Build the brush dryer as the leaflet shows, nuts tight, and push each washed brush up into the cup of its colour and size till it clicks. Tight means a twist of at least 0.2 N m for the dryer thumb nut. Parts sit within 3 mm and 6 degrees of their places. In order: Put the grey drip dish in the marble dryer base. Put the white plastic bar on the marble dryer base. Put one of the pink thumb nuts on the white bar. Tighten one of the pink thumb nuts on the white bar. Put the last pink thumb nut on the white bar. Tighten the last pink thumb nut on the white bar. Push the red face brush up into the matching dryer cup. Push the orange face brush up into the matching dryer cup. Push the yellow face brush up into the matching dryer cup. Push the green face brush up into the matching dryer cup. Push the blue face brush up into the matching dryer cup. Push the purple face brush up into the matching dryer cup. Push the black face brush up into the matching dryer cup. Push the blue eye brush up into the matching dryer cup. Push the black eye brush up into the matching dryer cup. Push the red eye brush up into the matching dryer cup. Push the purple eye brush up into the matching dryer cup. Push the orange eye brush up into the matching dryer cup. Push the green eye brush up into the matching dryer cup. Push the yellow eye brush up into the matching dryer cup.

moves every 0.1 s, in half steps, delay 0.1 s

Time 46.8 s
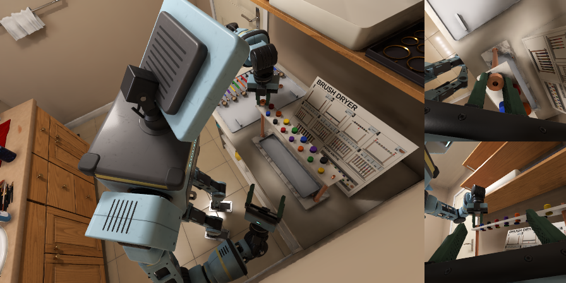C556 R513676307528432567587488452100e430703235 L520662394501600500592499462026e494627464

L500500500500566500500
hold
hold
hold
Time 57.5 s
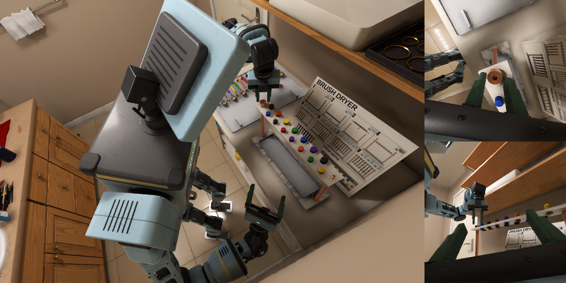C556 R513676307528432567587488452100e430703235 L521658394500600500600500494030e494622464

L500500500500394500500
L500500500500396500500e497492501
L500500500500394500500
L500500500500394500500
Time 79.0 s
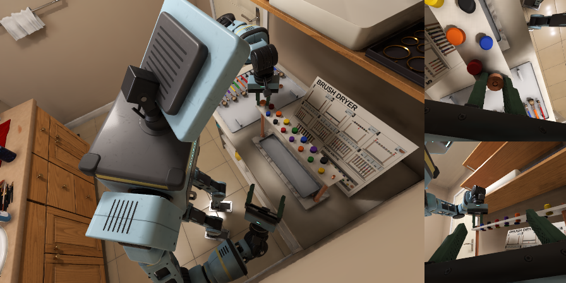C556 R513676307528432567587488452100e430703235 L520663394500600500402500521026e491618465

L500500500500546500500
L500500500500588500500e500500500
L500500500500608500500
L500500500500612500500
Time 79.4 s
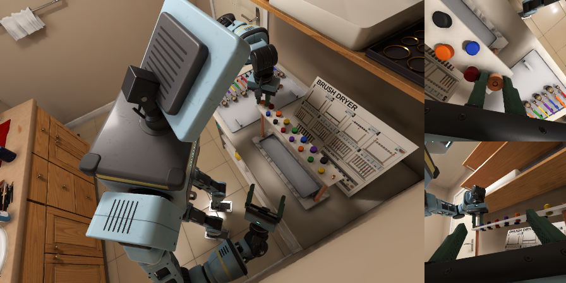C556 R513676307528432567587488452100e430703235 L520663394501600500421501561026e491618465

L500500500500610500500e501502498
L500500500500610500500
L500500500500612500500
L500498500502612501500
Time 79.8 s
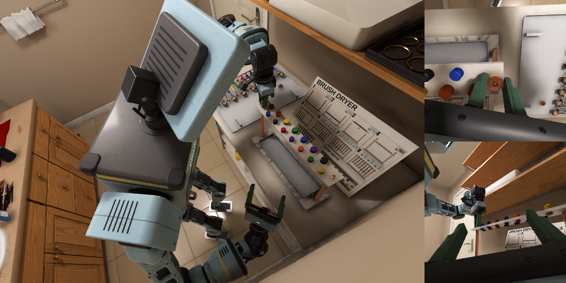C556 R513676307528432567587488452100e430703234 L520663394501600500491500600026e491619465

L500498500502612501500e501496498
L501498498500612500500
L501498498500612500500
L500498500500610500500
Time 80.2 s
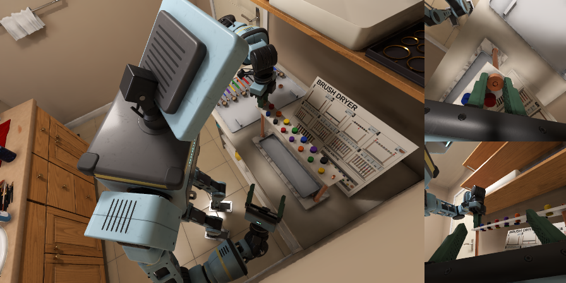C556 R513676307528432567587488452100e430703235 L520663394501600500568500573026e491619465

L500498500500610500500
L500498500502612501500e503500499
L501498498502612501500
L501498498500612500500
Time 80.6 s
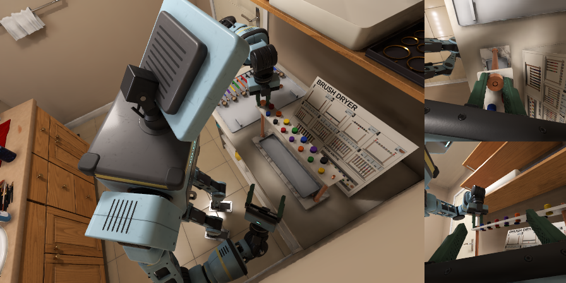C556 R513676307528432567587489452100e430703235 L520663394501600500600499499026e492621465

L501498498499612502500
L500498500499610502500e500502500
L500498500500610500500
L500498500500612500500
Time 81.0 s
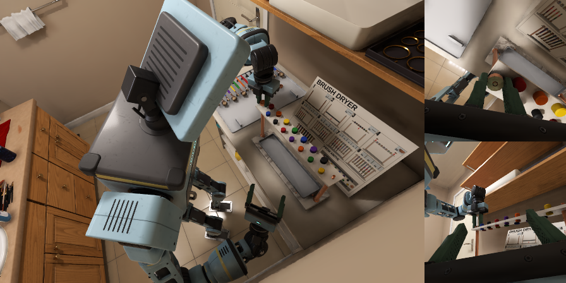C556 R513676307528432567587488452100e430703235 L520663394500600500567500426026e492622464

L500498500500612500500e501502498
L500500500500612500500
L500500500500614500500
L500500500502606501500e503502499
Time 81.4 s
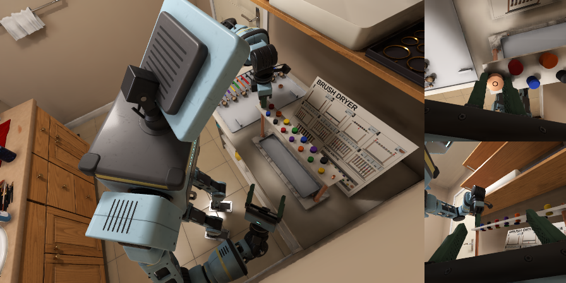C556 R513676307528432567587488452100e430703235 L521663394501600500491500400026e492623464

L500500500500568500500
L500500500500526500500
hold
hold
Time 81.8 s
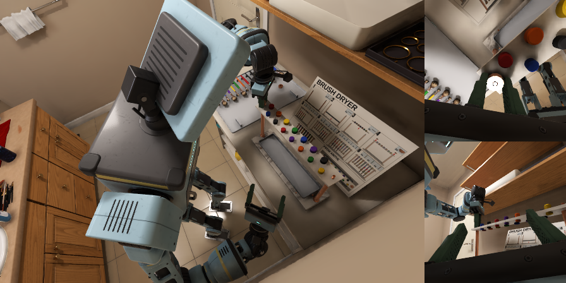C556 R513676307528432567587488452100e430703235 L521663394501600500452500412025e493623464

L500500500500500500515
L500500500500500500505
hold
hold
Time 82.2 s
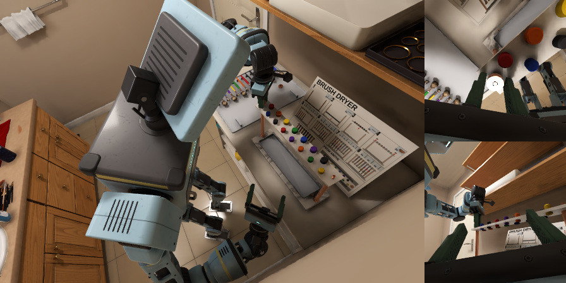C556 R513676307528432567587488452100e430703235 L521663394501600500452500413030e493623464

L500496500
L500476500
L500456500500500500510
L502446501500498500500
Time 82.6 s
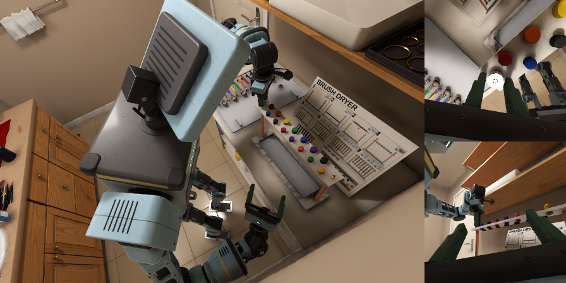C556 R513676307528432567587488452100e430703235 L521659394501600500452500412031e493622464

L506450506500492500500
L515482518499480497500
L527516533499464495500
L542546554498442492500e456514530
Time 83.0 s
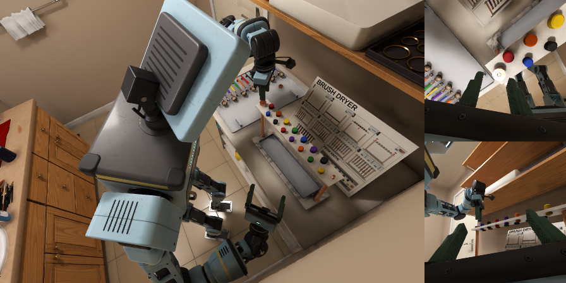C556 R513676306528432567587488452100e430703235 L523653397502600499461500408040e493620464

L557560572498424487500e447518533
L561566584499416486500
L563572590501410487500
L563570592503408490500
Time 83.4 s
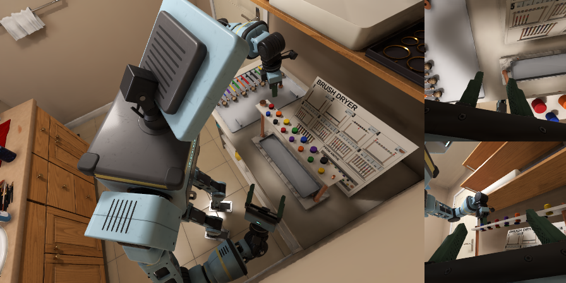C556 R513676307528432567587488452100e430703235 L535666412510599502517500401040e483624470

L561568596504410493500
L555566599502412497500
L548564602500412500500
L540562604496414502500
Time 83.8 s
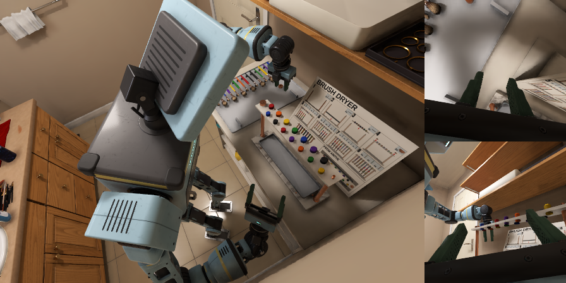C556 R513676307528432567587488452100e430703235 L548680433509599510575500433040e480628472

L533562604495418501500
L525564609493420500500
L521562609491424499500
L516560608489424498500e505506499
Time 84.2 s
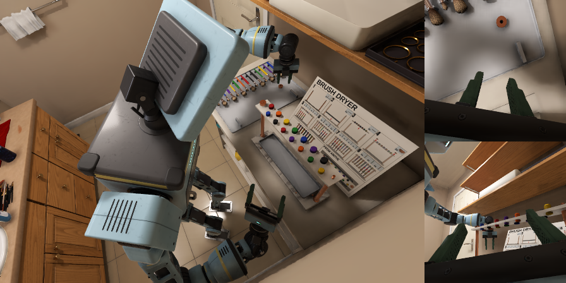C556 R513676307528432567587488452100e430703235 L555694456501600508599500488040e480631472

L512558603490428497500
L511552586493440496500
L507548565495456497500
L506546536497474498500
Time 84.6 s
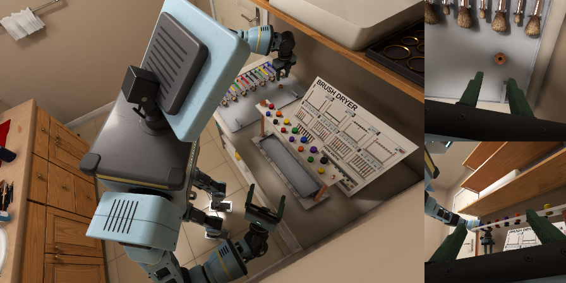C556 R513676307528432567587488452100e430703234 L557706476500600501593499536040e482633471

L502544515
L501528505500498500500
hold
hold
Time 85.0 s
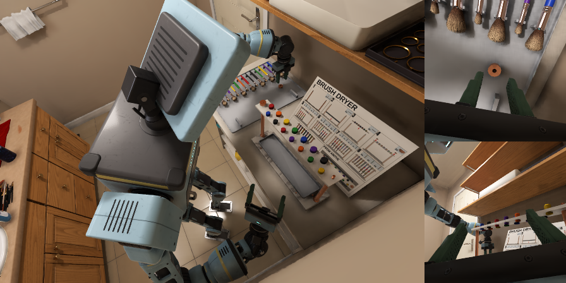C556 R513676307528432567587488452100e430703234 L558713480501600500590500543040e484637469

hold
L498512499500484500500
L498526496500470500500
L498538496500466500500
L498544499499470497500
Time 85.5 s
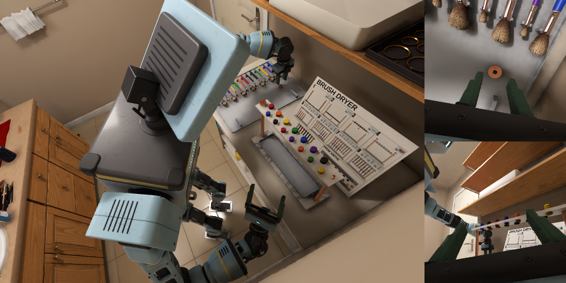C556 R513676307528432567587488452100e430703235 L557716480500600500585500553040e485637469

L497546501501482498500
L500538500
L503522499500500500500
hold
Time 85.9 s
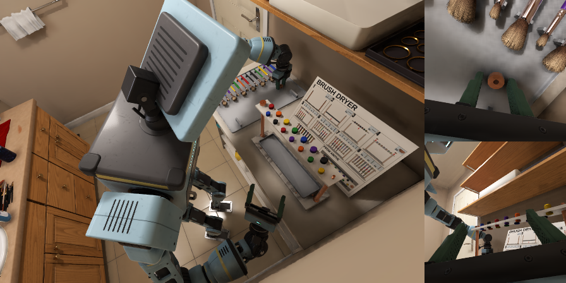C556 R513676307528432567587488452100e430703235 L557725480501600501576499565040e486641467

hold
L500500500500500500460
hold
hold
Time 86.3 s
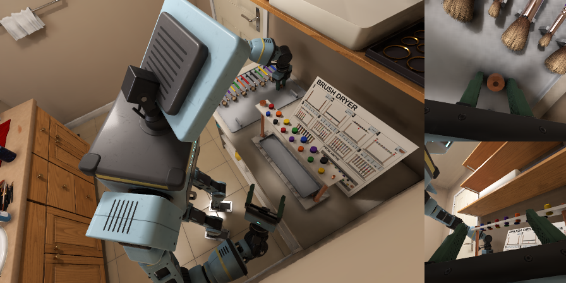C556 R513676307528432567587488452100e430703234 L558726480501600500576499565032e487641467

hold
hold
hold
L498476499
L499454495
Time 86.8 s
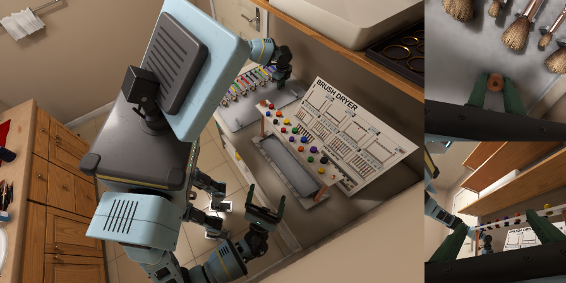C556 R513676307528432567587488452100e430703235 L557725479501600500576499564026e487641467

L500440481498492499500
L501440461497484498500
L503442434497476498500
L503448410495468497500e486478508
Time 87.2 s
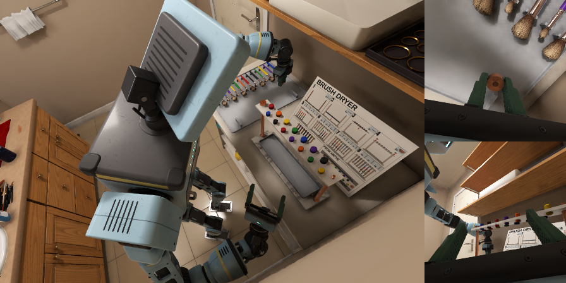C556 R513676307528432567587488452100e430703235 L557713473503600499571499571026e483637470

L502448396493460496500e490478505
L502444389493456496500
L502444384494456494500
L504444385495456492500
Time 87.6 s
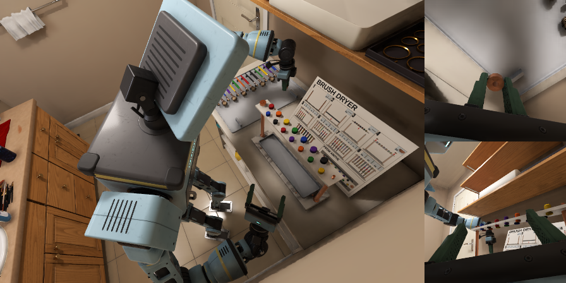C556 R513676307528432567587488452100e430703235 L558701450507600496547500588026e480633471

L506444386494456491500
L505444388495456492500
L505444388498454492500e540488480
L507446388499454490500e549486474
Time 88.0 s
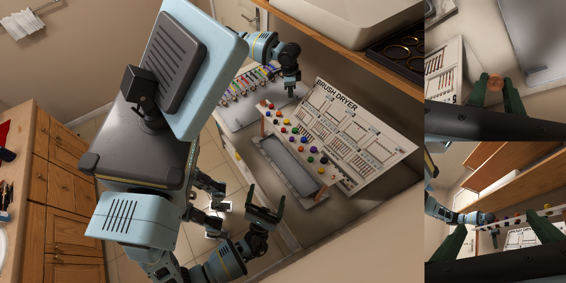C556 R513676307528431567587488452100e430703235 L558689426515599497516501599026e484632470

L507446388499454490500e561486462
L506444389499452490500
L506446389501450491500
L506448389503450490500
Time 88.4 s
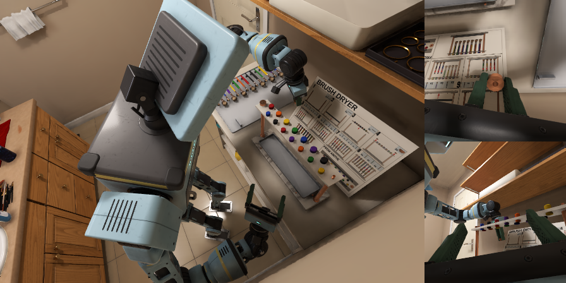C556 R513676307528431567587488452100e430703235 L559677401523597503481502598026e497628461

L507448388504450493500e586474409
L506452386502448497500e581468397
L507456385500446500500e574470386
L506456382498446503500e562460379
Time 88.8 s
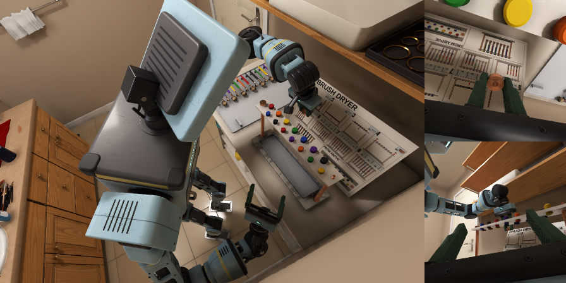C556 R513676307528431567587488452100e430703235 L560666377523596514446501584026e514623442

L504460381494446506500e546444378
L504462381492444505500e532440379
L505462379490442505500e523460378
L505464377487442506500e513466379
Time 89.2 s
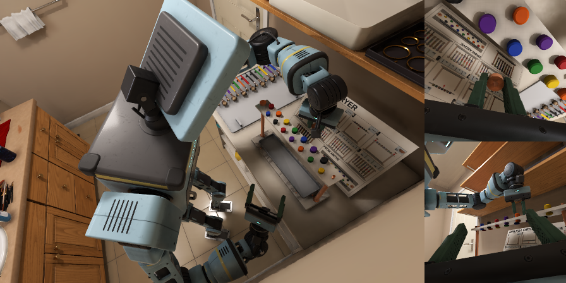C556 R513676307528431567587488452100e430703235 L561657351512598518416501554026e524613415

L506466375484442504500e502468384
L507470378482442503500e496478387
L509470386482446503500
L510478399483452501500
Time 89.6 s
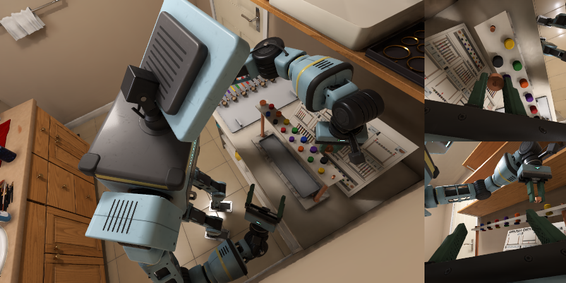C556 R513676307528431567587488452100e430703235 L561650324502600509401500514026e525607389

L506498424487464499500
L506516452490476497500
L505532477494488499500
L502540492
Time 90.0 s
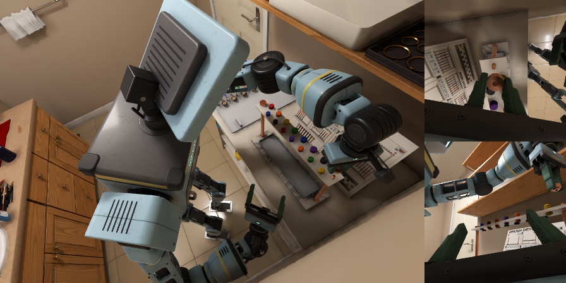C556 R513676307528431567587488452100e430703235 L562650309501600500401501489026e522608374

L500528500498500499500
hold
L500500500
hold
